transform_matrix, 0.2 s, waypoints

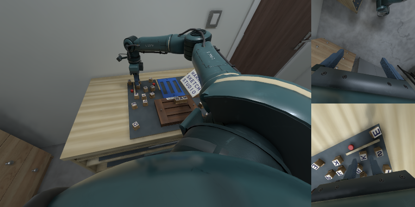R 552 -378 68, 1 0 -100, 71 -71 0, 36. L 349 431 147, 1 -1 -100, -95 30 -1, 110. Base. Head -46 46. Camera 86 -58 434, 48 -50 -72, -72 -69 0
right matrix: 0.708 0.707 0.006 0.552 0.707 -0.708 -0.001 -0.378 0.004 0.004 -1.000 0.068; gripper: 0.036
left matrix: -0.300 -0.954 0.014 0.349 -0.954 0.300 -0.006 0.431 0.002 -0.015 -1.000 0.147; gripper: 0.110
base: 0.000 0.000 0.000
head: -0.806 0.798

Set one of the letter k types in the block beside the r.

right matrix: 0.707 0.708 0.011 0.552 0.708 -0.707 -0.002 -0.379 0.006 0.010 -1.000 0.067
left matrix: -0.300 -0.954 0.014 0.349 -0.954 0.299 -0.006 0.431 0.002 -0.015 -1.000 0.147
head: -0.804 0.798
